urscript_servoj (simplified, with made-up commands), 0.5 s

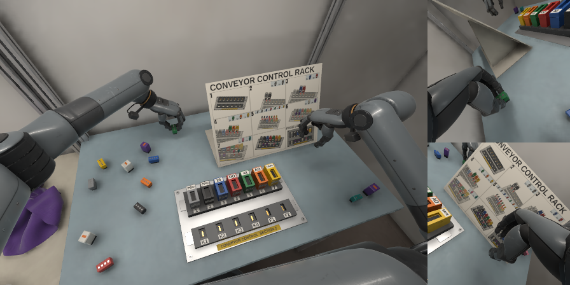R joints -16 48 18 126 61 -74 -9, 452 -405 1018, 0 -1 -100, 93 36 -1, 37, tips 17 20 124, 26 74 124, 6 74 125, -13 40 67. L joints 68 29 -65 56 107 -61 -62, 659 34 946, 1 -1 -100, -2 100 -1, 11, tips 16 -34 123, 25 -63 124, 6 -62 125, -13 -42 57. Torso joints 755. Base. Camera 125 -16 1503, 60 -12 -79, -20 -98 0
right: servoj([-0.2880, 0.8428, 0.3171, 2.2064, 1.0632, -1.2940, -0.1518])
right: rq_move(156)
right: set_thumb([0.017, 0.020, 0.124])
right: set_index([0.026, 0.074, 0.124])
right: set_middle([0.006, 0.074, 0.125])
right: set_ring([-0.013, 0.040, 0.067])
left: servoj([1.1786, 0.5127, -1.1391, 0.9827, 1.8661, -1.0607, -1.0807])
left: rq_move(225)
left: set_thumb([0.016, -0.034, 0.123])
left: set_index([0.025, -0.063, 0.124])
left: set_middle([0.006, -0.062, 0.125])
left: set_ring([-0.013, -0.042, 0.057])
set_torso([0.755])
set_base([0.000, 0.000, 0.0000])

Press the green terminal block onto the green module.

right: servoj([-0.2872, 0.8426, 0.3154, 2.2039, 1.0624, -1.2924, -0.1532])
right: set_index([0.026, 0.073, 0.124])
right: set_ring([-0.013, 0.041, 0.067])
left: servoj([1.1765, 0.8229, -1.2138, 1.6652, 1.7610, -0.9172, -0.6382])
left: rq_move(255)
left: set_thumb([0.023, -0.075, 0.101])
left: set_index([0.023, -0.041, 0.116])
left: set_middle([0.006, -0.040, 0.112])
left: set_ring([-0.013, -0.041, 0.057])
set_base([0.000, 0.000, 0.0003])
